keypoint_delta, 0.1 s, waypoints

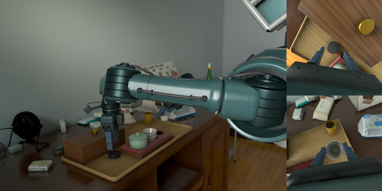R 87 352 1158, -45 76 47, 72 0 70, 57. L -130 378 884, -1 100 0, 19 0 98, 62. Base. Camera 438, -1 22 97, 100 4 0

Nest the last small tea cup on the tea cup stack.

R497488466496500478474500486 L501500499500500500499500501 B500500500
